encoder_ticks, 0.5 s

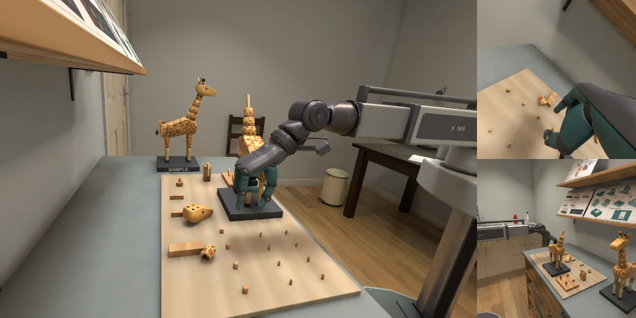R joints -20 90 118 5 -50 -7, 716 269 116, 5 3 -100, 90 43 6, 18, tips 15 22 122, 15 73 123, 7 36 87, -9 32 78, -19 32 71. Torso joints 609. Camera 732 745 354, 4 -96 -28, -99 -7 10
1825,3072,118,2107,1479,1963,18,15,22,122,15,73,123,7,36,87,-9,32,78,-19,32,71,609

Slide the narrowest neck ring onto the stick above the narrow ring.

1842,3052,168,2274,1447,1630,18,15,21,122,15,73,123,7,36,87,-9,32,78,-18,32,71,609
